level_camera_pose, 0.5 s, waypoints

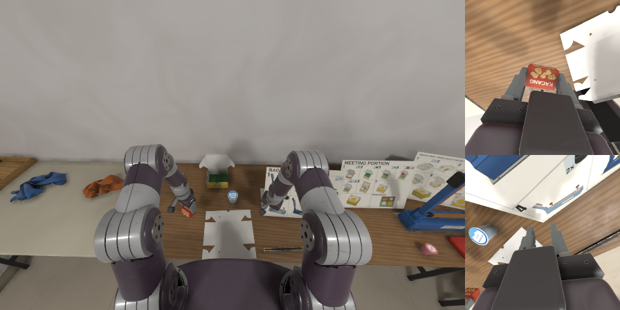R 193 781 413, 0 98 20, 85 10 -52, 34. L -229 758 397, 1 100 0, 84 -1 -54, 61. Base. Camera 1675, 0 69 72, 100 0 0
R548695353500598520585510448034 L443689349501600500584499446061 B500500500

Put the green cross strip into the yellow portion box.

R596694333501600510555508417034 L443689349501600500584499446055
